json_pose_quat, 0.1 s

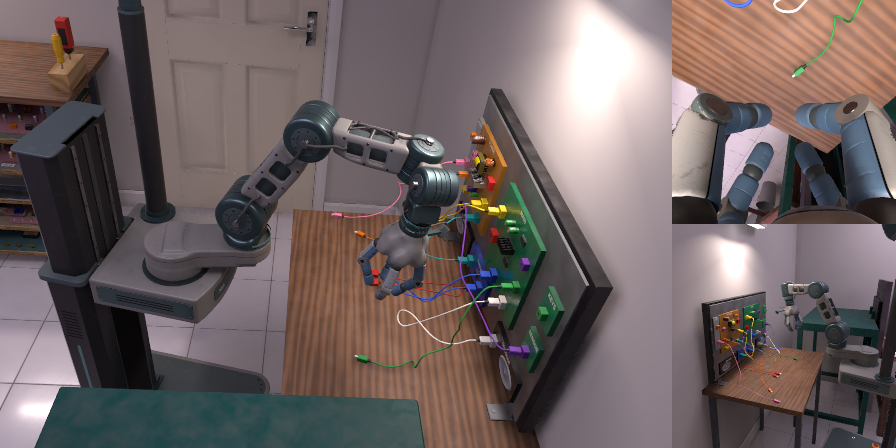R 547 -54 241, -21 -2 -98, -6 -100 3, 39, tips 0 -29 157, 28 0 158, 0 29 158, -29 0 158. Base. Camera 528 -918 1068, -9 78 -62, 98 18 9
{"arm": {"position": [0.547, -0.054, 0.241], "rotation": [0.014, 0.994, -0.030, -0.104], "gripper": 0.039, "thumb": [0.000, -0.029, 0.157], "index": [0.028, 0.000, 0.158], "middle": [0.000, 0.029, 0.158], "ring": [-0.029, 0.000, 0.158]}, "base": [0.000, 0.000, 0.000]}

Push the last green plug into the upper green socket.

{"arm": {"position": [0.544, -0.059, 0.207], "rotation": [0.022, 0.977, -0.135, -0.163]}}
